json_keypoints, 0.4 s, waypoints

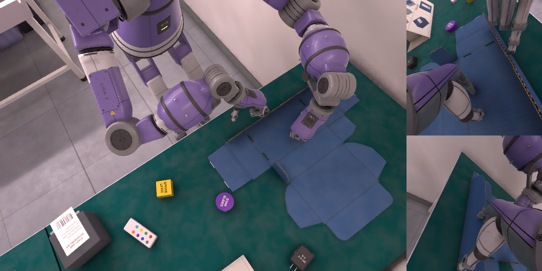R 417 46 67, 15 -15 -98, 39 92 -8, 69, tips 15 -7 124, 16 109 122, 6 44 74, -10 40 66. L 550 153 26, -4 30 -95, -17 94 30, 23, tips 15 -21 124, 15 -74 126, 6 -43 74, -10 -40 66. Base. Camera 674 -244 830, -36 16 -92, 61 79 -10
{"right": {"points": [399.4, 63.4, 184.7, 400.0, 4.9, 70.9, 434.4, 86.3, 63.8], "thumb": [15.1, -7.0, 124.1], "index": [15.7, 109.4, 122.2], "middle": [6.2, 43.8, 74.4], "ring": [-9.9, 40.0, 65.9]}, "left": {"points": [555.1, 117.4, 140.2, 546.7, 173.2, 32.2, 553.8, 133.2, 19.4], "thumb": [15.0, -21.0, 124.2], "index": [15.1, -73.6, 125.7], "middle": [6.4, -43.4, 74.3], "ring": [-9.9, -40.4, 66.3]}, "base": [0.0, 0.0, 0.000]}

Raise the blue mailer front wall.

{"right": {"points": [448.5, 51.3, 179.0, 426.2, -3.5, 65.8, 464.5, 74.3, 54.4], "thumb": [15.1, -6.6, 124.9], "index": [11.9, 108.7, 120.4], "middle": [6.3, 43.6, 74.9], "ring": [-10.0, 40.1, 66.7]}, "left": {"points": [553.9, 115.2, 128.4, 543.3, 177.4, 23.0, 551.8, 128.1, 6.2], "thumb": [14.3, -20.7, 124.3], "index": [14.1, -92.9, 126.3], "middle": [6.3, -43.3, 74.6], "ring": [-10.6, -39.9, 66.4]}}
